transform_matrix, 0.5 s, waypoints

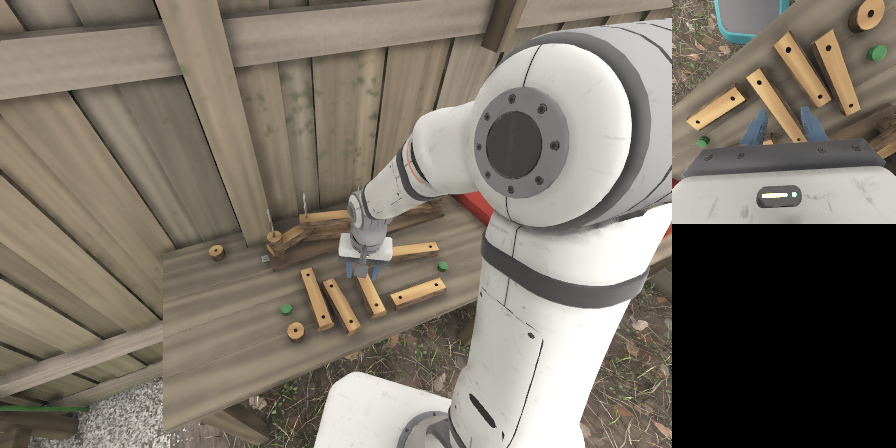R 374 213 122, 0 1 -100, -16 99 1, 48. Base. Head 16 48. Camera -1 172 713, 64 18 -74, 27 -96 0
matrix: -0.987 -0.159 0.002 0.374 -0.159 0.987 0.008 0.213 -0.003 0.008 -1.000 0.122; gripper: 0.048
base: 0.000 0.000 0.000
head: 0.276 0.838

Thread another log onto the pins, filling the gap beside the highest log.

matrix: -0.976 0.220 0.004 0.388 0.220 0.976 0.002 0.167 -0.003 0.003 -1.000 0.109; gripper: 0.058
head: 0.274 0.838
